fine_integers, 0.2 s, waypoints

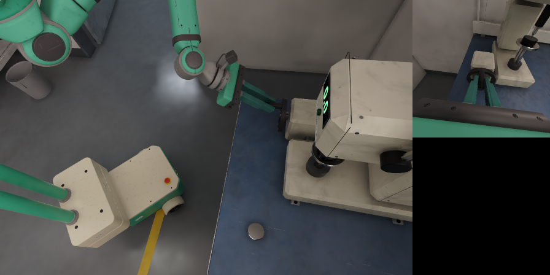R 517 -410 136, 59 -57 -58, -71 -71 -2, 18. Camera 203 -717 777, 13 45 -88, 84 -53 -15
51743,-41038,13600,23306,-9793,12174,1791

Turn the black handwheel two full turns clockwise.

48237,-44622,8421,23165,-9573,12129,0
